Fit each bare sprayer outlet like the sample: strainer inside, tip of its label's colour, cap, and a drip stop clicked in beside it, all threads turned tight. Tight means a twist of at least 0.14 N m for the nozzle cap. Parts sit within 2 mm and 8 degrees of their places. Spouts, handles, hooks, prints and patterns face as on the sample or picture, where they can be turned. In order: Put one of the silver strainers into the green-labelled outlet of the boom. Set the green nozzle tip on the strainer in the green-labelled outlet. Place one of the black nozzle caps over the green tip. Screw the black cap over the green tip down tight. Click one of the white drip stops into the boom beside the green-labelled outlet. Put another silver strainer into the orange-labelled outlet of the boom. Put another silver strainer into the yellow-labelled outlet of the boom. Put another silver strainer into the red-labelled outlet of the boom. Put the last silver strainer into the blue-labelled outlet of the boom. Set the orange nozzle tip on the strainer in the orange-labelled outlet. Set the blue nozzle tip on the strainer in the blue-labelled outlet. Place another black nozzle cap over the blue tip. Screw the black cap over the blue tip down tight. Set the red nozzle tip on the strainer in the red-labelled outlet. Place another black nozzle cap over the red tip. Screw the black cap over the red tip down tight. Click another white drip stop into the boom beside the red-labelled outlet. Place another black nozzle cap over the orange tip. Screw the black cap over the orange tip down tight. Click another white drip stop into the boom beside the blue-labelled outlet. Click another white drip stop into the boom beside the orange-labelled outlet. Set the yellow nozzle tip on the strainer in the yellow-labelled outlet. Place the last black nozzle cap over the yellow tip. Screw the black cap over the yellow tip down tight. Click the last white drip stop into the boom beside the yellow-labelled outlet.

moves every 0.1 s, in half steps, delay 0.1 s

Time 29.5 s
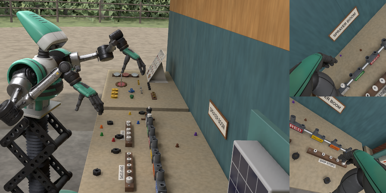C516 R441627620500600500598500480096t515488623i521606624m504606625r487607622l472604602e353631614 L486603722499600500402499519096t515512623i521394624m504394625r487393622l472396602e440590801

hold
Lm500502500
Li498500500m500519499r500511501l500502501
Li496500500m500544485r500542494l502524507
Li495500500m501556462r502564467l506554496
Lm502543456r503553447l507562468
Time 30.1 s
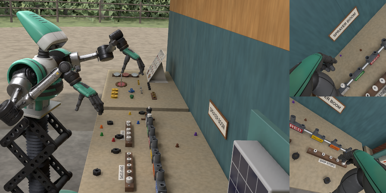C516 R441627620500600500598500480096t515488623i521606624m504606625r487607622l472604602e353631614 L486603722499600500402499519087t515512623i518395624m504426618r487420621l473409608e440590801

Li498500500m502520467r502525452l504540454
Lm501505486l502513464
Lm501501493r500500493
Li499501500m500500495r500500498l501499493
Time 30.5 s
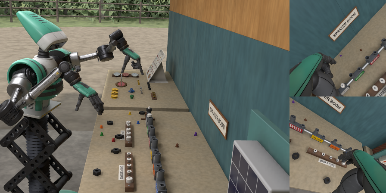C516 R441627620500600500598500480096t515488623i521606624m504606625r487607622l472604602e353631614 L486603722499600500402499519072t515512623i516395624m506457579r490460568l478461564e440590801

L497506503t500494501i499506501
L494514510500502500500t500489501i500511501
L491538516500506500500t500488501i500514501
L491564519500506500500t500487500i500513500
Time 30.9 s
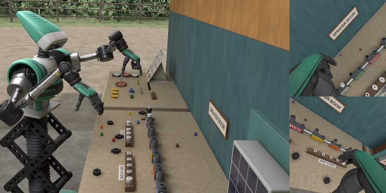C516 R441627620500600500598500480096t515488623i521606624m504606625r487607622l472604602e353631614 L486605723500600500402500520059t515504624i515404625m506457574r490460567l479460559e440591803

L491590516500506500500t500487500i500513500
L494604513500508500500t500487500i500513500
L494612510500508500500t500486500i500513500e494552540
L494614510500508500500t500488500i500512500e491548537
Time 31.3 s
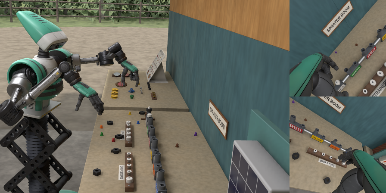C516 R441627620500600500598500480096t515488623i521606624m504606625r487607622l472604602e353632614 L484625726500600500403500526036t515489624i515420625m506457574r490460567l479460559e440601811

L493614507500508500500t500490500i500505500e491548532
L495614506500508500500t500493500i500505500e490550526
L498614506500508500500t500495499i501509499r500500499e490550520
R500498500 L498614506500508500500t502475492i504530490m500500498r500500497l500500498e488548519
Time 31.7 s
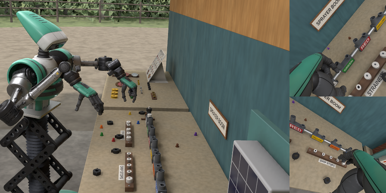C516 R441627620500600500598500480096t515488623i521606624m504606625r487607622l472604602e353632614 L483649728500600500405500531020t515478624i515429625m506457574r490460567l479460559e438611817

L496608504500508500500t500497499i500503499m500500501r500500499l500501500e489544512
L497596503500508500500t500504502i499492502m500500501r500500501e489538512
L499576504499506499500t499513504l500500501e491530508
L499558501499504499500
